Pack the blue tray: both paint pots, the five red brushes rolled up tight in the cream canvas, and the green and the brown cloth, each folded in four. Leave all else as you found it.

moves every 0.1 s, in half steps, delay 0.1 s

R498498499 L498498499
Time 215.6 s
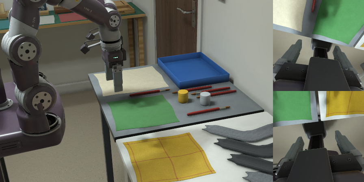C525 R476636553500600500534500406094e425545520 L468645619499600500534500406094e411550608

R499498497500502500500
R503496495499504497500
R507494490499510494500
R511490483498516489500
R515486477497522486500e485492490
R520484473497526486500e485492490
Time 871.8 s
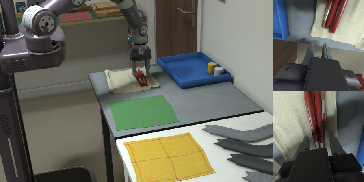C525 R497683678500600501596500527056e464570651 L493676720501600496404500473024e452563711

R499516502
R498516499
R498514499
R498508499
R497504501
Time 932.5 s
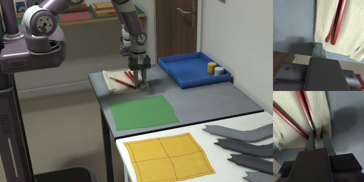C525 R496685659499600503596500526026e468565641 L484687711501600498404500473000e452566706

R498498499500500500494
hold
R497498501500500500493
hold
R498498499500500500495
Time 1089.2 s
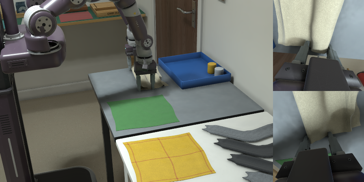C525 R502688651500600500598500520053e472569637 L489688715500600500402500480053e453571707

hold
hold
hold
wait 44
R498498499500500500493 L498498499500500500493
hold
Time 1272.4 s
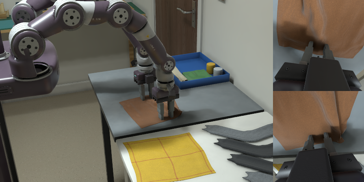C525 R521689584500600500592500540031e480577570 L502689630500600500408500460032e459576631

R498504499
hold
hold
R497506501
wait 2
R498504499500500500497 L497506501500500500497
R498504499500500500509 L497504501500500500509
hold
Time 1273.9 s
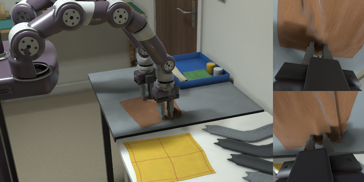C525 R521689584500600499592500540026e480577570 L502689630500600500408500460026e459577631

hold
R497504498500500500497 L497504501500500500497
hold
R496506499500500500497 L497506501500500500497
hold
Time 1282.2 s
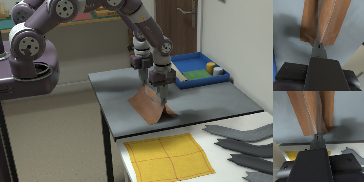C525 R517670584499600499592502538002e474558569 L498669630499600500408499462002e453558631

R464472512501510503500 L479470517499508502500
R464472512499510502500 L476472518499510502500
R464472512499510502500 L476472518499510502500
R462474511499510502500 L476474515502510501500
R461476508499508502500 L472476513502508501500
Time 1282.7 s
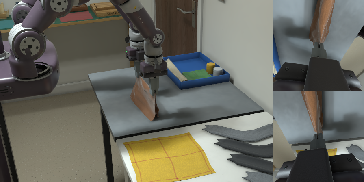C525 R508662587497600499595503530002e468550570 L493662635498600499405497469002e448551634

R460480503501506503500 L468480508499508502500
R460484500501504503500 L466484504499506502500
R457488496 L462488499
R457490493499502502500 L460490495501500503500
R454492489 L458492492
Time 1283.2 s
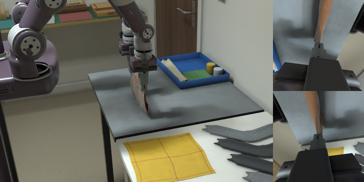C525 R498658588496600499596504526002e462544570 L485658636497600499403497474002e443545635

R454494489499500504500 L455494488499500504500
R454496487 L454496487
R455496488 L455496488
R457496489499500502500 L456496490499500502500
R462496489 L462496492
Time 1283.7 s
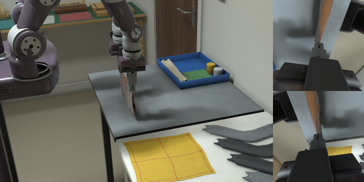C525 R486657585494600499596506526002e457539569 L474657633495600499404495474002e438540633

R474496493 L473498494499500502500
R483498496499500502500 L484498495
R492500497 L492498497501500503500
hold
R498498499
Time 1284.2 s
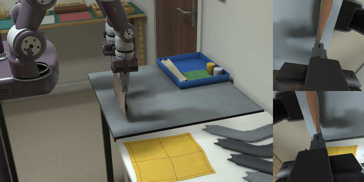C525 R482657584493600498596507526002e456538569 L469656632493600498404493474002e437539633

hold
hold
hold
hold
hold
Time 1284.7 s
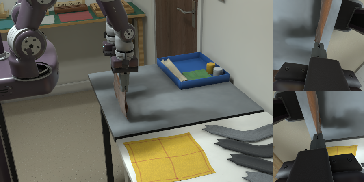C525 R482657584493600498596507526002e456538569 L469656632493600498404493474002e437539633

hold
hold
hold
hold
hold
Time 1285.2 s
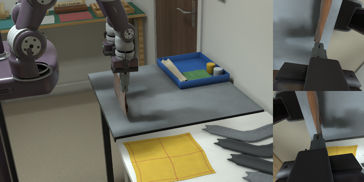C525 R482657584493600498596507526002e456538569 L469656632493600498404493474002e437539633

hold
hold
hold
hold
hold
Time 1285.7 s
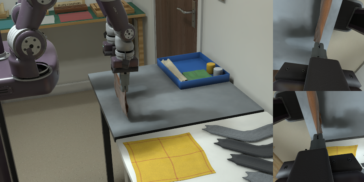C525 R482657584493600498596507526002e456538569 L469656632493600498404493474002e437539633

hold
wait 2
R500500500 L500502500
R503504502 L504504501
R509510504 L511510502
R516514505501500503500 L517514504499500502500
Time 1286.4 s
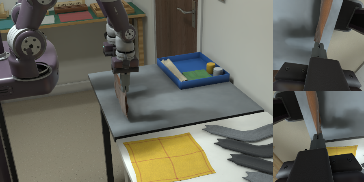C525 R483658584493600498596507526002e457539569 L470658632493600498404493474002e438540633

R522516507 L521518504
R524518506 L524518504499500502500
R526516507499500502500 L524516506498500503500
R526514507 L526516507
R526516507499502504500 L526516507499500504500
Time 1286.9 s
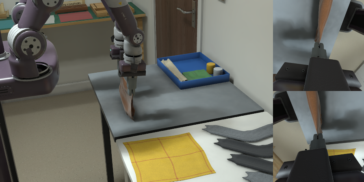C525 R490663586490599497596510526002e462545571 L477663634490599497404490474002e444547634

R524518506 L524518506
R524518506499500502500 L524518506499502502500
R524518506499500502500 L523518505499502502500
R523520508 L523520505
R523522508 L524522506
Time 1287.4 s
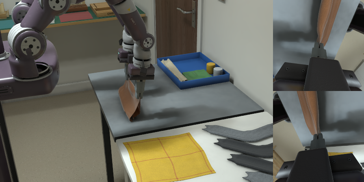C525 R496668588487599497596514525002e468553573 L484668635487599496404487475002e450554635

R524522506500500500500 L524522506499498502500
R523520505501500503500 L523520505
R523520505 L523520505499500502500
R523522505499500502500 L522522507
R522524507 L522522507
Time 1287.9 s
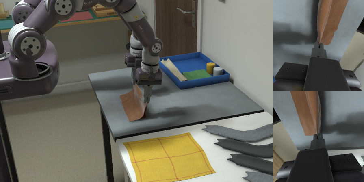C525 R503674590485599496596515525002e473562574 L490674637485599495405485475002e455563637

R522522507 L521522504502500501500
R522522507500500500500 L521524504
R521522504 L523524505500500500500
R521524504 L520524506
R520524506500500500500 L520522506500500500500
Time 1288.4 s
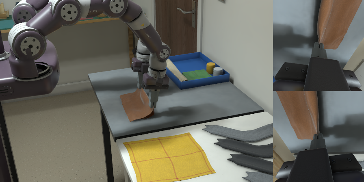C525 R509680591484599496595516525002e476571575 L496681639484599496405484475002e459572638

R522522507 L520522506
R522520507500500500500 L523522505500500500500
R520518506 L523518505
R518516505 L518514505
R514510504 L512510503
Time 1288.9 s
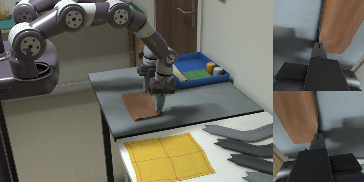C525 R515686593483599495595517525002e479580575 L502686640483598496405483475002e461582639

R508506503 L508506503
hold
R500498500 L500500500
hold
R498498499
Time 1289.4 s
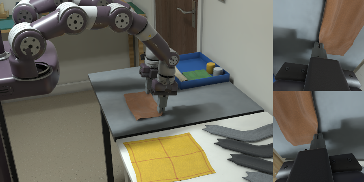C525 R516687593484599496595517525002e479582575 L504687641484599496405483475002e462584639

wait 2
R498498499500500500510 L498498499500500500505
R500498500 L500498500500500500510
R503498502 L502498501
R506498502500500500506 L505498503500500500507
R506498502 L506498502
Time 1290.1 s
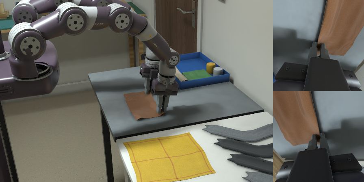C525 R517687593484599496595517525019e480583575 L504687641484599496405483475020e462585639

R506498502 L504498501
L502498501
hold
hold
hold
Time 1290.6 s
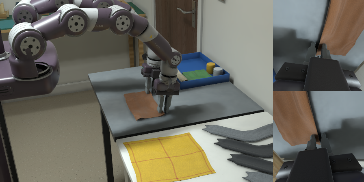C525 R518687594484599496595517525018e480584575 L506687641483599496405483475019e462586639

R500498500 L500496500
R504498501501500498500 L504496501499500497500
R509496501502498497500 L509496501501500496500
R512496503502498494500 L514496504502500494500
R517494504503500492500 L517494504503500492500
R518492505503500492500 L517490504502500489500
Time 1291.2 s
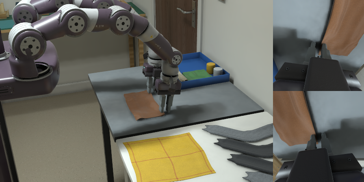C525 R521687594487599497596513526018e480584575 L509687642487599497404487474019e462586639

R512486503503500492500 L511486502501500491500
R504480501503500492500 L505480503503500492500
R500478500503500492500 L499480502502500494500
R500480500502500494500 L500480500502500494500
R500486500 L500486500
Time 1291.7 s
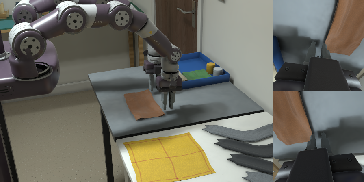C525 R524683595494600499596506526018e479579575 L511683643494600498404494474019e461580639

R498492499499500497500 L498490499501500498500
R498496499
R497496501
hold
hold
R498494496 L498496499500496500500
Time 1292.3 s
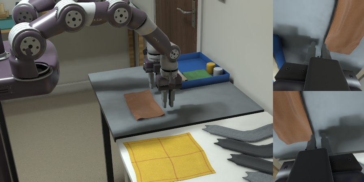C525 R524682595495600499596505526018e479578575 L511682643495600498404495474019e461579639

R497490491 L495492497500490500500
R496482483 L493484493501484498500
R495476478501502498500 L489480491501476498503
R493470474 L489474488500470500500
R491468470 L487472487500466500500
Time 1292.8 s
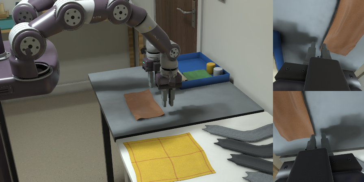C525 R523678592495600499597505526018e478572572 L510679641496600498408496461022e460574638

R492466468 L487474484500464500500
R491468466499500497500 L488478482500464500503
R488472464 L486484481500464500500
R485476461 L487490480501464498500
R482480462 L488494478501464498500
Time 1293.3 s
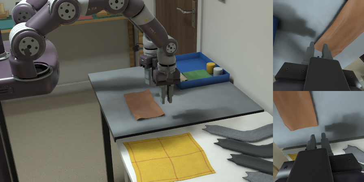C525 R521671583497600500597503526018e476562567 L507674637497600498426496433025e458568635

R482480462500500500500 L488496475500464500500
R483480460 L488498475500464500500
R481482459 L488498475500464500504
R481482459498500499500 L486498477500466500500
R480482461 L486498477500466500500
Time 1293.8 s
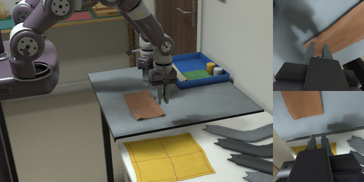C525 R517666573497600500597503526018e474554561 L504673631498600498451497413029e456565632

R482482462501500498500 L486498477501464498500
R480482461 L488500475502464501500
R481480459 L488498475500464500500
R483480460 L489498476501464498504
R483480460498500499500 L486498477501464498500
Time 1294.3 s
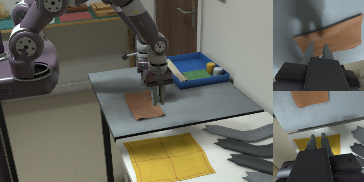C525 R512661562498600501597501526018e471548554 L501673624499600499482499402029e455563627

R480482461 L486498477500464500504
R480482461 L486498477500466500500
R482482462500500500500 L488498478500466500500
R484482466 L487498480500468500500
R485484469 L489498481500472500500
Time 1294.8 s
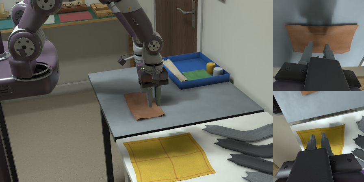C525 R508657552499600501597501526018e467542548 L499673618500600500514500401034e454562623

R488488478498500499500 L492498487501480498500
R493494486 L495498492501486498500
R496496495
R496496499500500500500
hold
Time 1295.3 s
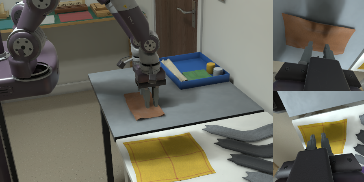C525 R506655547500600500597500526018e466541546 L498673615500600501527500404034e453562622

R497498501
hold
hold
R499498502
L498498503
R498498503
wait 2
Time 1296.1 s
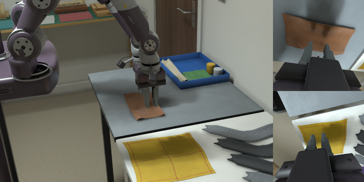C525 R506655548500600500597500526018e466541546 L498673616500600500527500404034e453562622

hold
L497502501
L499508502
L499516502
L498522503497502501500
L498526503
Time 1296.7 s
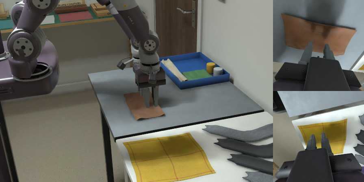C525 R506655548500600500597500526018e466541546 L498676616500600500527500404034e454564622

L498530503
L498532503
L498532503
L498528503
L499524502
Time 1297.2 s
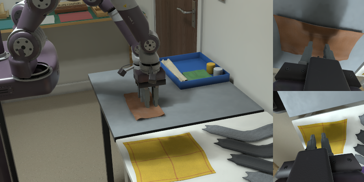C525 R506655548500600500597500526018e466541546 L498684616500600499526499403034e456571622

L499518502
L497512501
hold
hold
hold
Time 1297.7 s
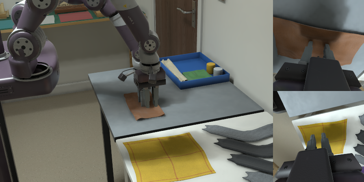C525 R506655548500600500597500526018e466541546 L498688617500600499526499403034e457574622

hold
L497502501
L497504501
L499506502
L499506502
L497506501500502500500
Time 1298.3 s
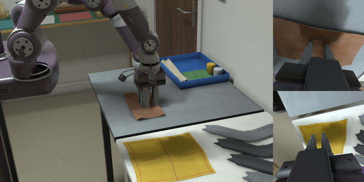C525 R506655548500600500597500526018e466541546 L498688617500600499526500403034e457575622

hold
hold
L499504502
hold
hold
L497504501
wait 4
L497504501500500500497
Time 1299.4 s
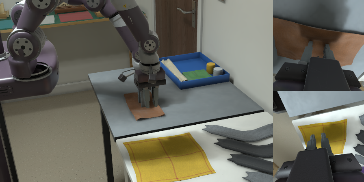C525 R506655548500600500597500526018e466541546 L498688617500600500525500403034e457575622

hold
hold
L497504501498500499497
hold
hold
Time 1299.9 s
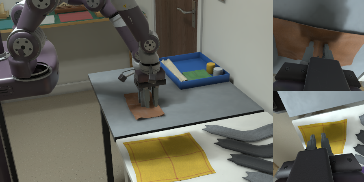C525 R506655548500600500597500526018e466541546 L498688617500600500525500403029e457575622

L497504501500500500497
hold
L497504501500500500497
hold
L497504501497500501496
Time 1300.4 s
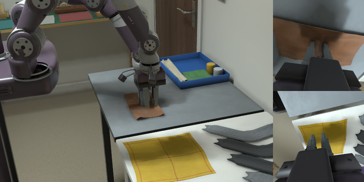C525 R506655548500600500597500526018e466541546 L498688617500600500525500403025e457575622

hold
L497506501500500500500
hold
L497504501500500500494
hold
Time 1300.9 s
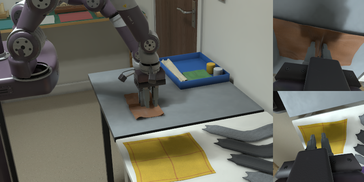C525 R506655548500600500597500526018e466541546 L498688616500600500525500403017e457575622

hold
hold
L497504501500500500494
hold
hold
hold
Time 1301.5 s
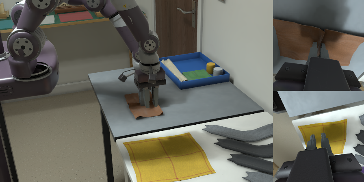C525 R506655548500600500597500526018e466541546 L498688616500600500525500403011e457575622

L497504501498500499496
hold
hold
L496506502
hold
hold
L496504502
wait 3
